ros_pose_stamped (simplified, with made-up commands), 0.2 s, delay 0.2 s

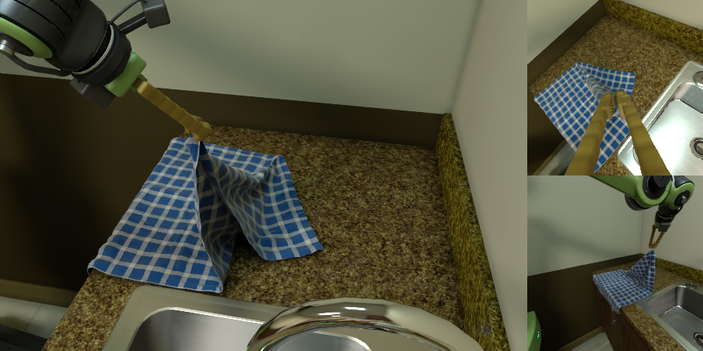R 770 40 1229, 31 57 -76, 84 -54 -6, 2. Camera 1025 -463 1555, -24 77 -59, 95 30 0
pose: {position: {x: 0.7705, y: 0.0395, z: 1.2293}, orientation: {x: -0.828, y: -0.443, z: -0.288, w: 0.188}}
gripper: {position: 0.0018}

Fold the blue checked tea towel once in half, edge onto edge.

pose: {position: {x: 0.7177, y: 0.0345, z: 1.1853}, orientation: {x: -0.824, y: -0.450, z: -0.276, w: 0.206}}
gripper: {position: 0.0000}
